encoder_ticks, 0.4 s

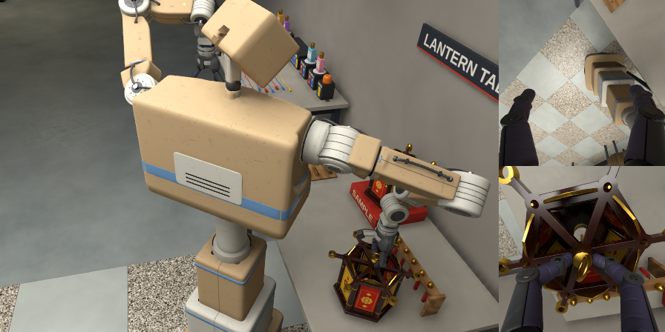R joints 37 80 -84 118 -49 -27 93, 176 -434 202, 0 1 -100, 91 41 0, 21, tips 0 -18 145, 0 20 146. L joints 132 38 -112 111 -84 32 -111, 352 280 544, 0 0 -100, 0 -100 0, 126, tips 0 75 146, 0 -74 147. Torso joints 733. Base. Camera -760 -415 1231, 71 33 -62, 44 -90 2
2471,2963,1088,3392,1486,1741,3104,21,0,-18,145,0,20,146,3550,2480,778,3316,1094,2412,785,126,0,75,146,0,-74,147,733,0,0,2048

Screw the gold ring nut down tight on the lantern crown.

2471,2964,1089,3392,1485,1743,3089,6,0,6,134,0,-16,127,3550,2480,778,3317,1094,2412,785,126,0,75,146,0,-74,147,733,0,0,2048
